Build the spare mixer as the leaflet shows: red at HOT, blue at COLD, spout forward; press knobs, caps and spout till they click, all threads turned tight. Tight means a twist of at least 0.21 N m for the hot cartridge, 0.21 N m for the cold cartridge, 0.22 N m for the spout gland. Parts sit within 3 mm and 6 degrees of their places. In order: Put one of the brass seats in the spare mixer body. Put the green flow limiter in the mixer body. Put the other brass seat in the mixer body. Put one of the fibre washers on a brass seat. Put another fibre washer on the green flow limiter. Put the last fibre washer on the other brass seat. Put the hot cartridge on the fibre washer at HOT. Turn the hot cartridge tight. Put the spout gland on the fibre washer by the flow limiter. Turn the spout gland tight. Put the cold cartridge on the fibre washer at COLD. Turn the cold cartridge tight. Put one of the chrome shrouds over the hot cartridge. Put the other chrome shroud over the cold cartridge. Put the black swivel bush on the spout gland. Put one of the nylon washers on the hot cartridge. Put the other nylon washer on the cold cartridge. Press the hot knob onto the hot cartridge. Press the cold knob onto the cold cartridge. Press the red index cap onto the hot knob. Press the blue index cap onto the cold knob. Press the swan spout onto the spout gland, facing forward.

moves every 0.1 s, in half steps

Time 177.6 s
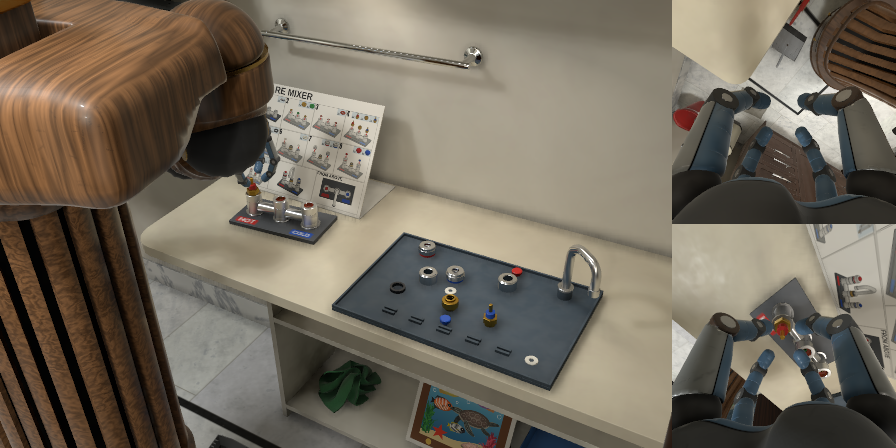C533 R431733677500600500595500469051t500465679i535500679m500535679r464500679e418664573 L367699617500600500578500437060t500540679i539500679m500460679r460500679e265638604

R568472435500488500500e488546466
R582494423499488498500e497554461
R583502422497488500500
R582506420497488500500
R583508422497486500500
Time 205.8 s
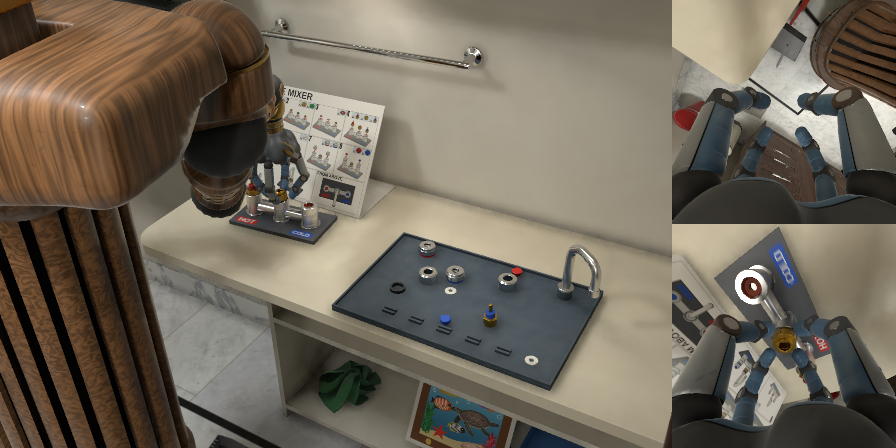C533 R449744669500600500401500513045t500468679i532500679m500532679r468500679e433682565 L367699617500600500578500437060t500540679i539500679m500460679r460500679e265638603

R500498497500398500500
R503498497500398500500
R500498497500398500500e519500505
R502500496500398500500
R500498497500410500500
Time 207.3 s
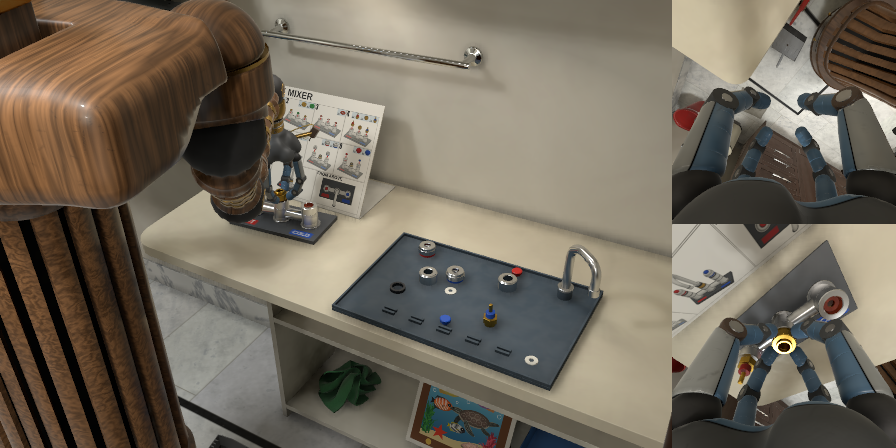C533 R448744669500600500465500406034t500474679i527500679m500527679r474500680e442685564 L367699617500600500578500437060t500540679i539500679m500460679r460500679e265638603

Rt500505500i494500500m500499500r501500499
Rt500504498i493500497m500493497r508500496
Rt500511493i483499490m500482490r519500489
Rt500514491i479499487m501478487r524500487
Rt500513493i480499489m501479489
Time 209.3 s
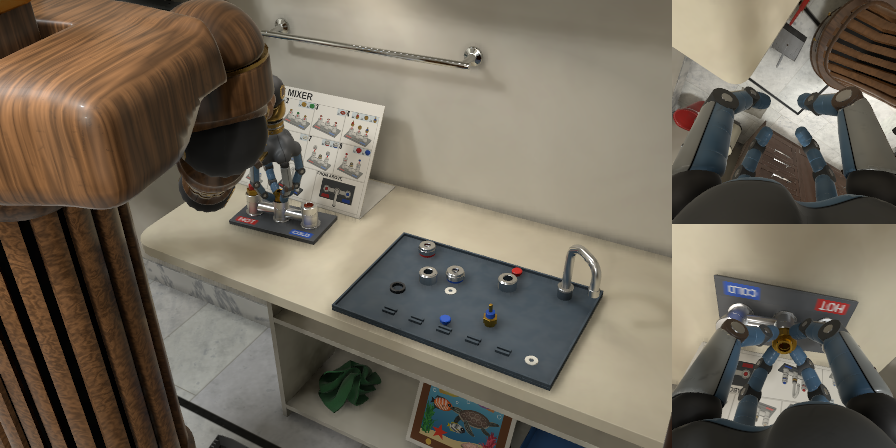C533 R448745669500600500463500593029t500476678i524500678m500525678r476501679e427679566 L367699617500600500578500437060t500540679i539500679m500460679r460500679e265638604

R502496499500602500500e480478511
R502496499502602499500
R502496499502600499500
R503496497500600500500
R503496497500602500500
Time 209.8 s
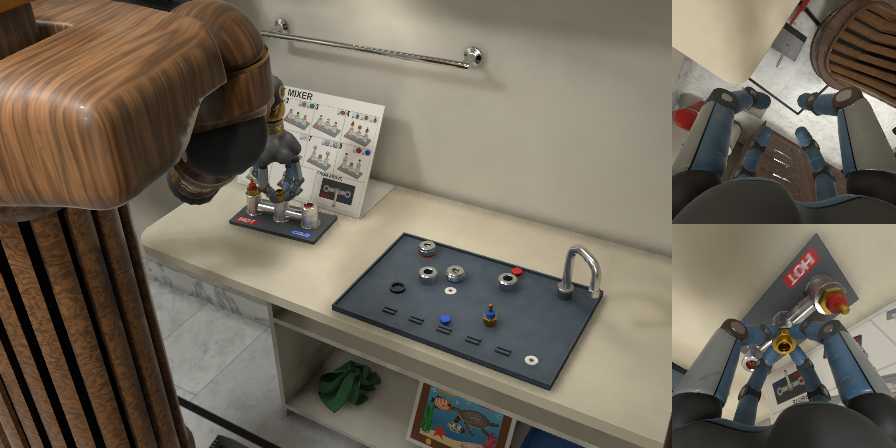C533 R448745669500600500555500583029t500476678i524500678m500524678r476500679e422675567 L367699617500600500578500437060t500540679i539500679m500460679r460500679e265638604

R503496497500602500500e485474510
R503496497502600499500i472503483m497473484r528498483
R502496499502598499500
R503496497500598500500
R503496497500598500500
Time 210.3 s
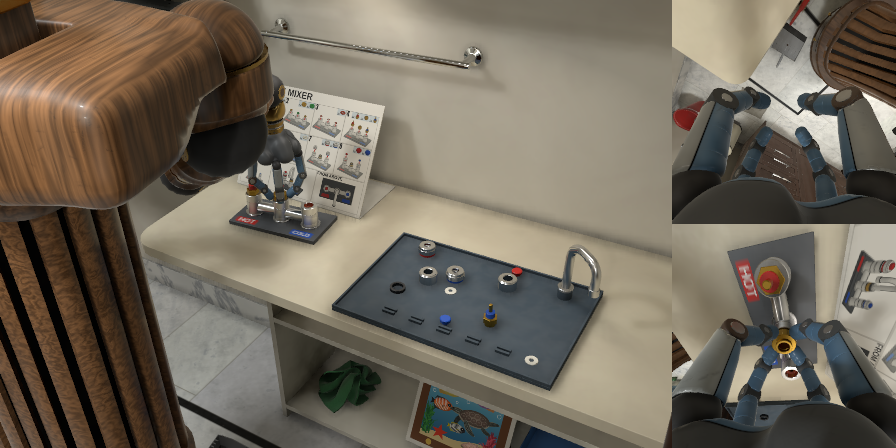C533 R448745669500600499600500503029t500476678i524500678m500524678r476500679e417670569 L367699617500600500578500437060t500540679i539500679m500460679r460500679e265638604

R503496497502596499500e488478510
R503496497502596499500
R503496497502596499500e489472512
R503496497502596499500
R503496497500596500500e487462516
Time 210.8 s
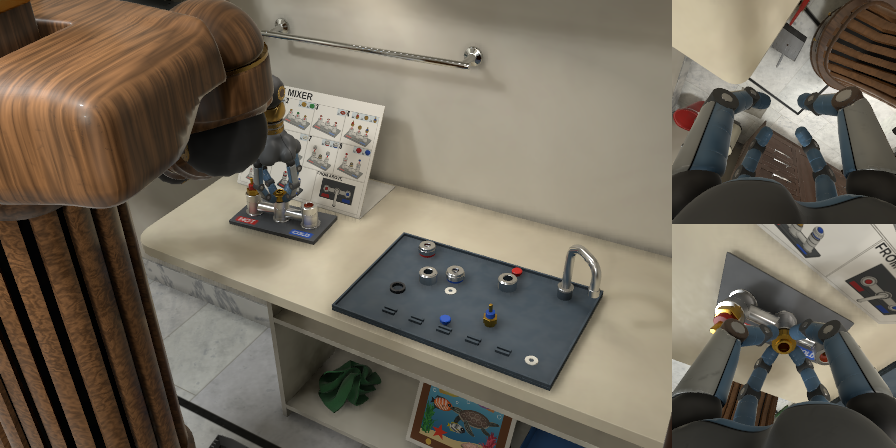C533 R448745669500600500563500423029t500476678i524500678m499524678r476499679e413664570 L367699617500600500578500437060t500540679i539500679m500460679r460500679e265638604

R503496497500598500500e479438525
R503496497500600497500e476420527
R502496496500594497500e484422528
R500496497499576498500
R500496497499552498500
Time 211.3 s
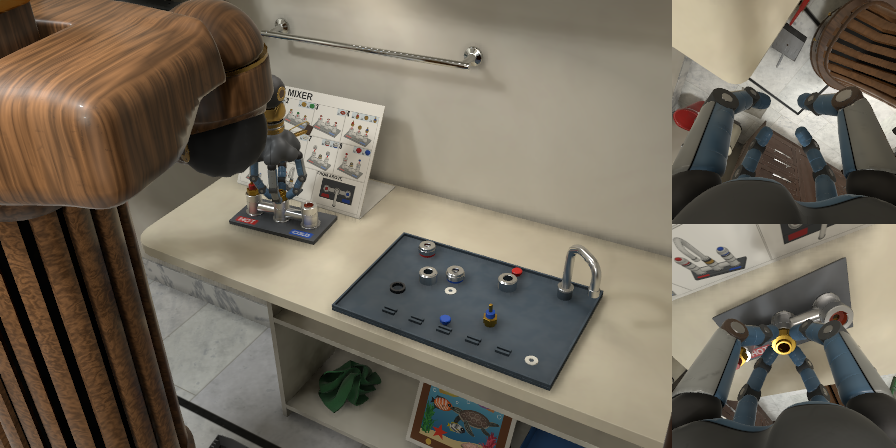C533 R449745669500600500486500401029t500476678i524501678m499524678r475499679e408648576 L367699617500600500578500437060t500540679i539500679m500460679r460500679e265638604

R502496496502526499500
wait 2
Rt500512493i482501490m499482490r520500490
Rt500503499i496500498m500495498r505500498
Rt500499500i501500500m500501500r499500500
Rt500499500i501500500m500501500r499500500
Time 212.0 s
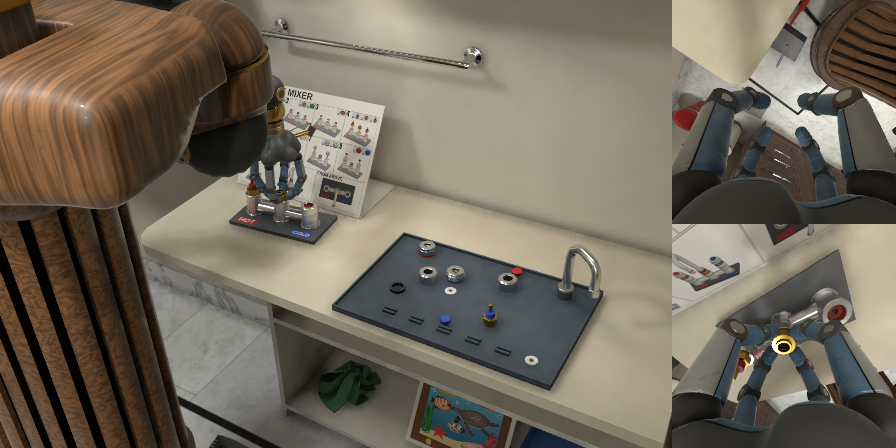C533 R449745669500600501479501402033t500474679i526500679m499526679r473499680e407648576 L367699617500600500578500437060t500540679i539500679m500460679r460500679e265638604

Rt500498499i501500499m500501499r499500499
Rt500498499i502500499m500502499r498500499
Rt500495500i505500500m500505500r495500499
Ri505500501m501505501r494500500
Rr497500500
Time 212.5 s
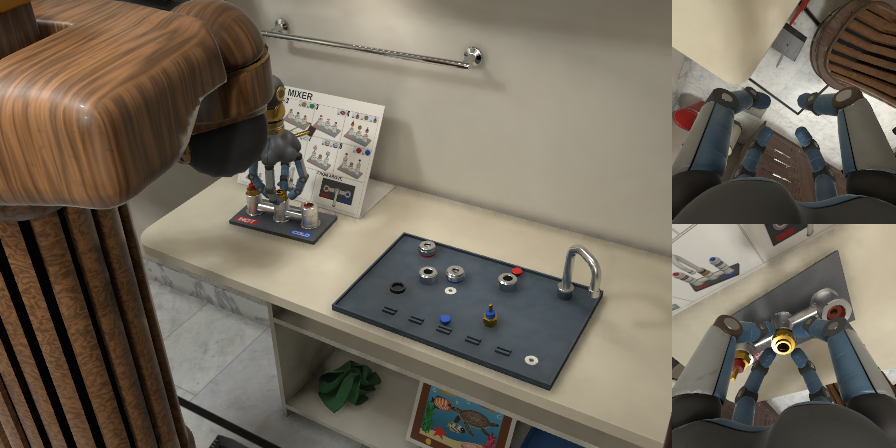C533 R449745669500600500479500402043t500469678i530500678m499531679r468499679e407648575 L367699617500600500578500437060t500540679i539500679m500460679r460500679e265638604

hold
R500498497500492500500i501500500
R500498497500470500500e509494508
R502498499500444500500e513508503
R502496499500420500500e520550489
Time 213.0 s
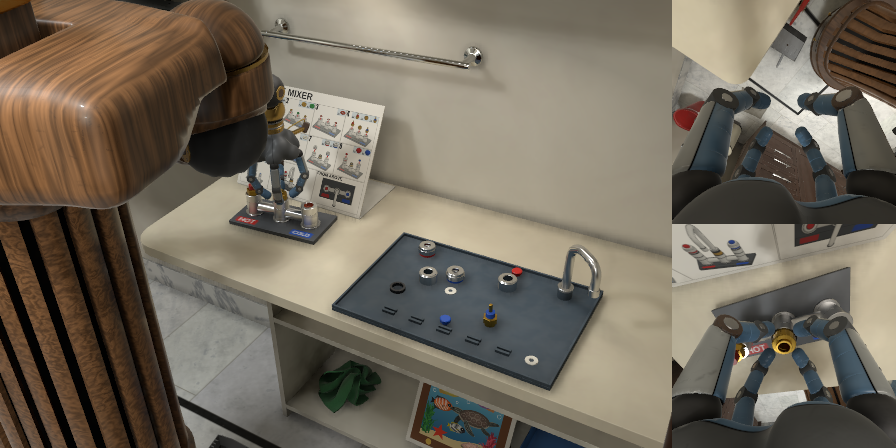C533 R449744669500600500510500400044t500468679i531500679m500532679r467500679e407648576 L367699617500600500578500437060t500540679i539500679m500460679r460500679e265638604

R502498496500406500500e528574480
R499500496500402500500
R499500496500402500500
R500500497500404503500
R503498497500404503500
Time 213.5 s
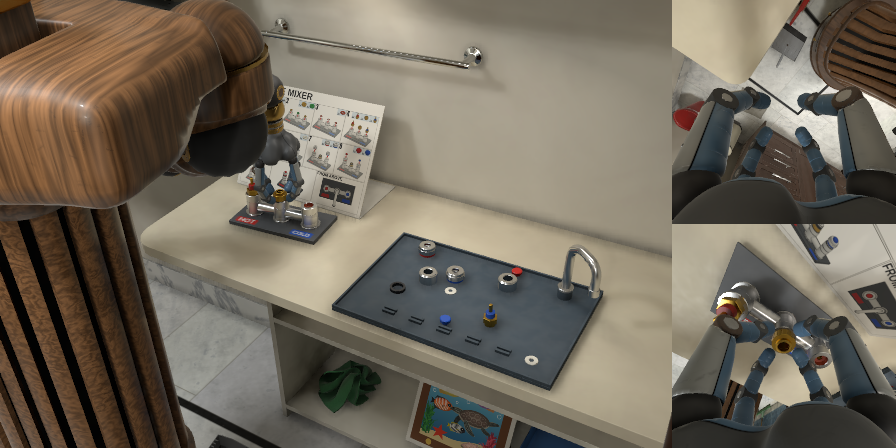C533 R449745669500600500586500448044t500468679i531500679m500532679r468500679e411661572 L367699617500600500578500437060t500540679i539500679m500460679r460500679e265638604

R502498496500404500500
R500498497500404500500e512512498
R500500497501404502500
R500498497501404502500
R502498496500404500500e517510502
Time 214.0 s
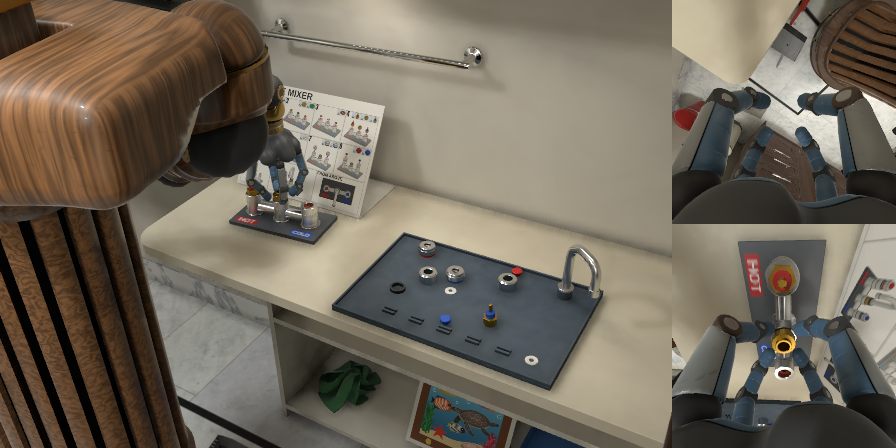C533 R448745669500600500593500537044t500468679i531500679m500532679r468500679e413666570 L367699617500600500578500437060t500540679i539500679m500460679r460500679e265638604

R503500497500406500500
R502498499500406500500
R502498496500404500500
R502498496500402500500e517510502
R500498497500400500500
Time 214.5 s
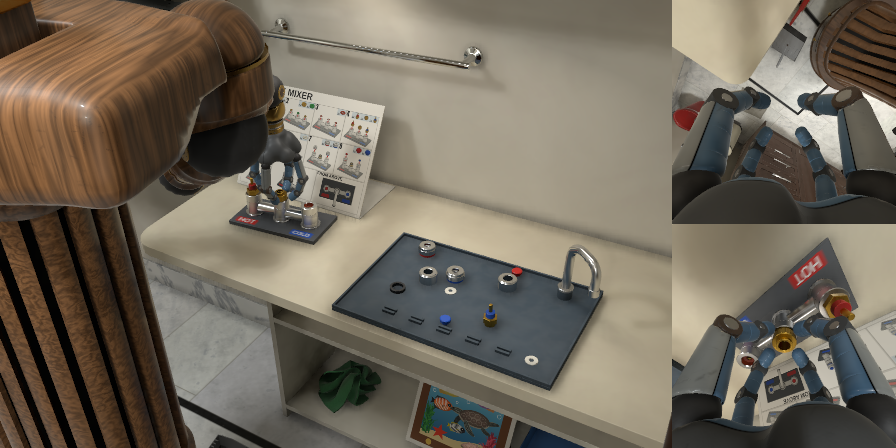C533 R449744669500600500526500596044t500468679i531500679m500532679r468500679e417670569 L367699617500600500578500437060t500540679i539500679m500460679r460500679e265638604

R500498497500400500500
R502500496500400500500
R500498497498400501500e521508504
R500498497498400501500
R502498499500400500500
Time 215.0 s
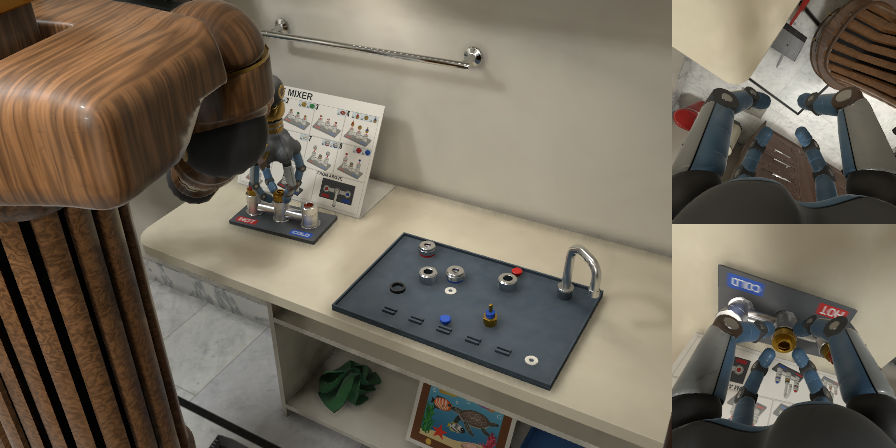C533 R448745669500600500436500577044t500468679i531500679m500532679r468499679e421674568 L367699617500600500578500437060t500540679i539500679m500460679r460500679e265638604

R502498496501400502500e521510501
R502498496501400502500
R502496499500400500500
R502500496500398500500e523506502
R502500496500398500500
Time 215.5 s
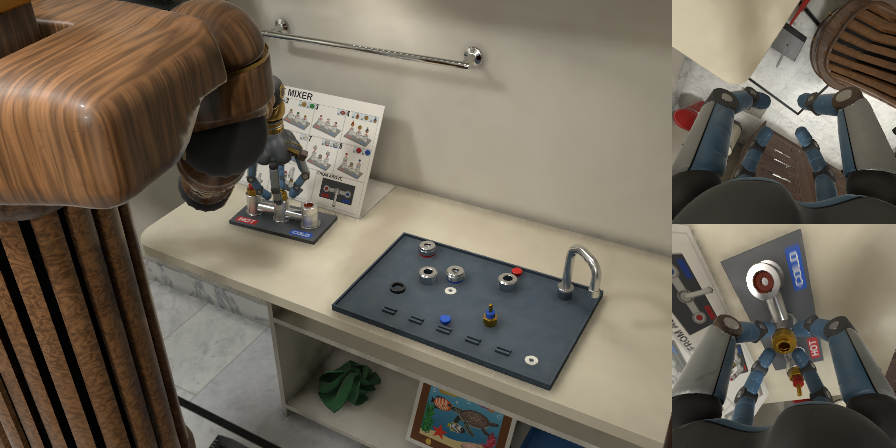C533 R449745669500600500400500490044t500468679i531500679m500532679r468500679e427678566 L367699617500600500578500437060t500540679i539500679m500460679r460500679e265638603

R502498499501414502500e513502503
R500498497501434502500
R500498497500460500500
R502498496500484500500
hold
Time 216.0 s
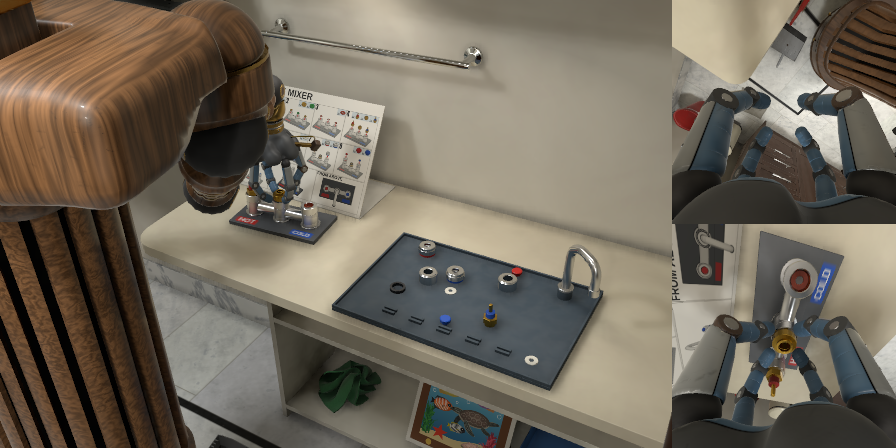C533 R449745669500600500414500449044t500468679i531500679m500532679r468500679e429680566 L367699617500600500578500437060t500540679i539500679m500460679r460500679e265638603

hold
Rm500499500
Rt500504500i496500500m500495500r505500500
hold
Rt500504500i496500500m500494500r505500500
Rt500504500i495500500m500494500r505500500
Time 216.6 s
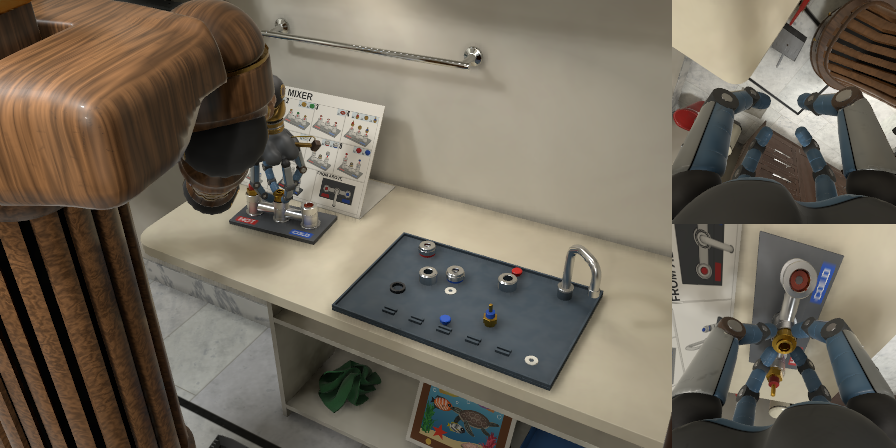C533 R449745669500600500414500450035t500473679i527500679m500527680r472499679e429680566 L367699617500600500578500437060t500540679i539500679m500460679r460500679e265638604

Rt500504500m500499499r505500500
Rt500504500i495500500m500500499r502501500
Rt500504498i493500497m500490496r507501497
Rt500510494i483499490m500478490r518500490
Rt500517490i473499484m500469483r528500483
Rt500518489i472500483m500469482r529500482
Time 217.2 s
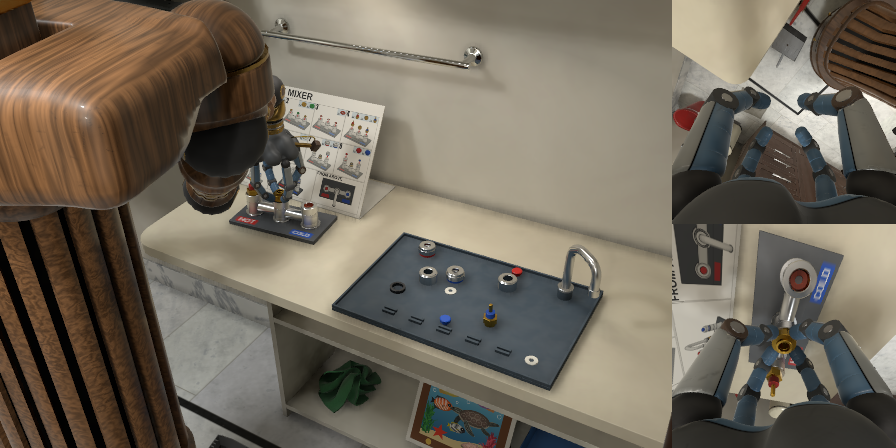C533 R448745669500600500414500450029t500476678i524500678m500525679r475499678e429680566 L367699617500600500578500437060t500540679i539500679m500460679r460500679e265638604

R502498499500516500500i473501484
R502496499500542500500m500471483r528501484
R500496497502568499500t500517490e485484507
R500496497502590499500
R500496497500600500500
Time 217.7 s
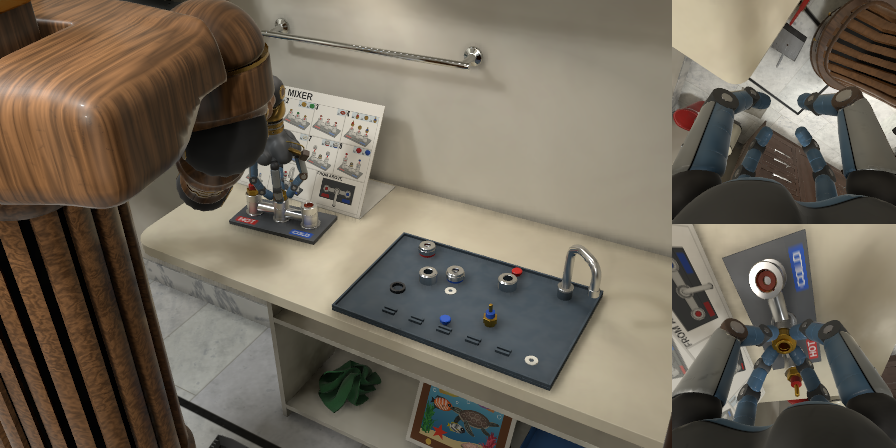C533 R448745669500600500400500505029t500476678i524500678m500525679r476499678e426678566 L367699617500600500578500437060t500540679i539500679m500460679r460500679e265638603

R502496499500602500500e482478512
R502496499500602500500
R502496499502602499500
R502496499500600497500e485476510
R502496499499598498500
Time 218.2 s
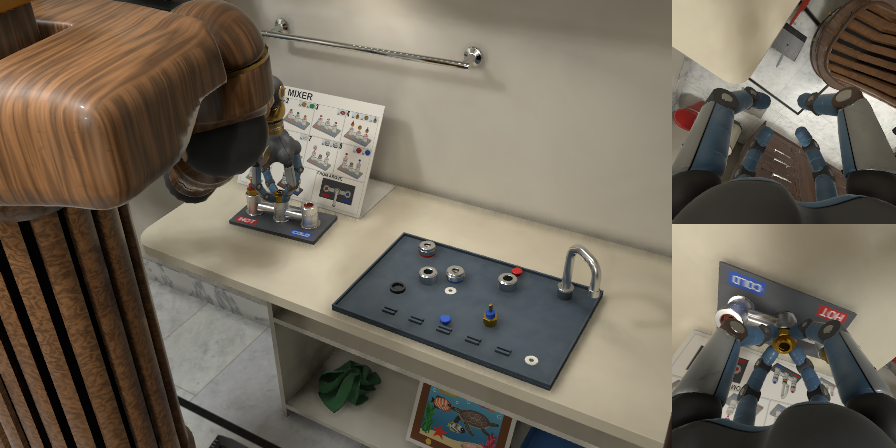C533 R448745669500600500448500585029t500476678i524500678m500524679r476499678e420674567 L367699617500600500578500437060t500540679i539500679m500460679r460500679e265638604

R502496499500598500500
R503496497500596500500
R503496497500596500500e490478510
R502496499500598500500
R502496499500598500500
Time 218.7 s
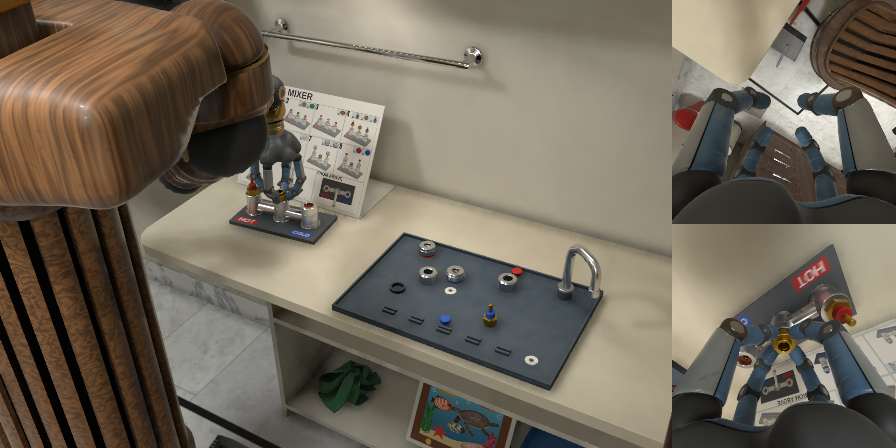C533 R448745669499600500537500593029t500476678i524500678m500524679r476499678e416669569 L367699617500600500578500437060t500540679i539500679m500460679r460500679e265638604

R503496497500596500500e492478509
R503496497500596500500
R502496499499598498500
R502496499499598498500e495476509
R503496497502596499500
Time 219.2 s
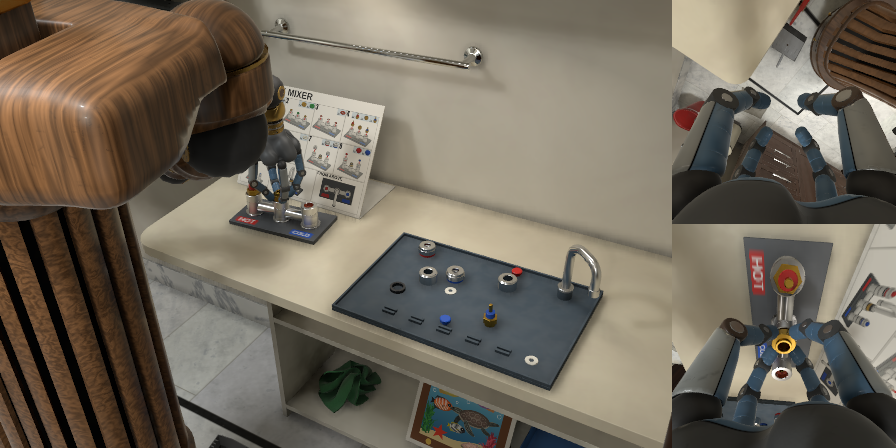C533 R448745669500600500597500526029t500476678i524500678m500524679r476499678e413664571 L367699617500600500578500437060t500540679i539500679m500460679r460500679e265638604

R503496497502596499500
R503496497500598500500
R503498497500598500500e499478511
R503498497500598500500i473503483m499472484
R502496499500596500500
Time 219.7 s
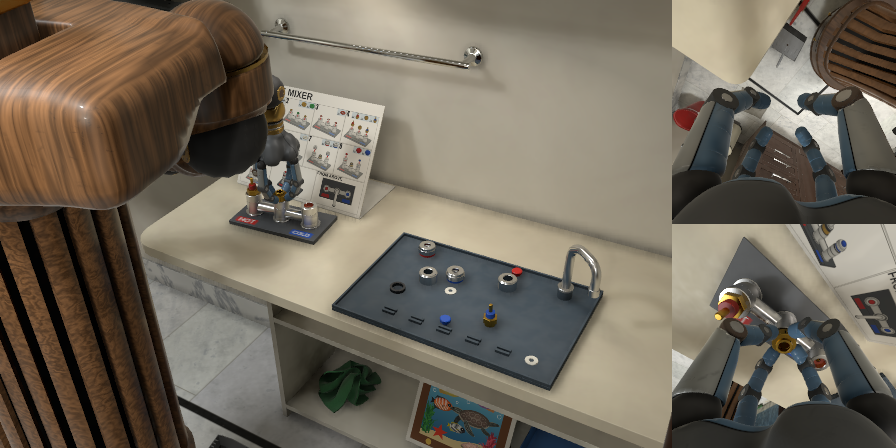C533 R448745669500600500579500439029t500476678i524495678m504524679r476503678e411660572 L367699617500600500578500437060t500540679i539500679m500460679r460500679e265638604

R503496497502582499500i472507483m494472484r527496484
R503496497502562499500i473511484m491472484r527492484
R502496496500538500500i474514484m488473484r527488483
Rt500518490i475515484m486473484r527486483
hold
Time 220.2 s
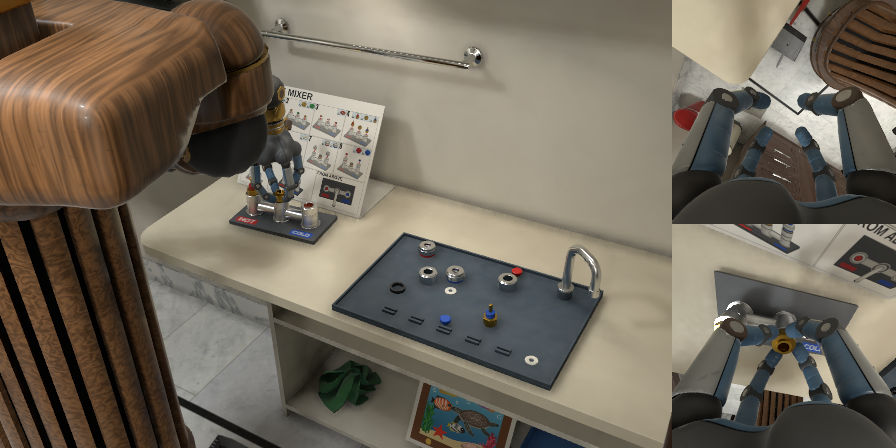C533 R449745669500600500550500414028t500476678i523494677m507523678r476506678e410659572 L367699617500600500578500437060t500540679i539500679m500460679r460500679e265638604

Ri475516484m485473484r527484483
hold
R500496497502512499500t501518490i475516484m485473484r528483483e502490506
R500496497500524500500
R500496497500520500500
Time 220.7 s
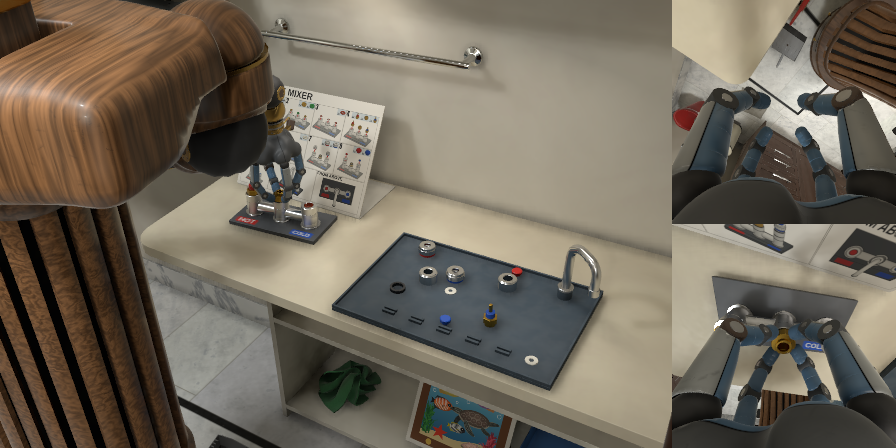C533 R449745669500600500543500410028t500476678i523499677m503523679r475502678e410657573 L367699617500600500578500437060t500540679i539500679m500460679r460500679e265638604

hold
Rt501518490m486473484r528486482
hold
hold
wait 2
Rt501519490i476511485
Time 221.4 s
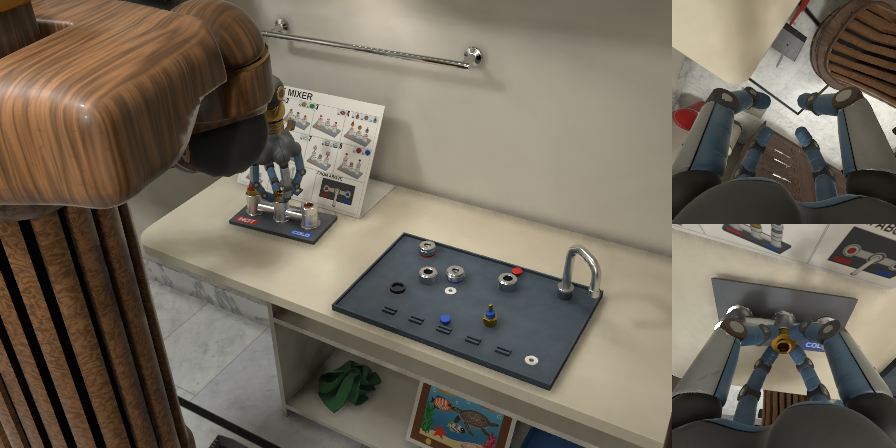C533 R449745669500600500543500409028t500476678i523500678m501524679r475500679e410657573 L367699617500600500578500437060t500540679i539500679m500460679r460500679e265638604

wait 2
Rt501511494i485507492m492483491r518492490
Rt500502499i497501499m499497499r503499499
Rt500499500i501500500m500501500r499500500
Rt500499500i501500500m499501500r499500500
R500498497t500498499i501501499m499501499r498499499
Rt500498499i502501499m499502499r498499499
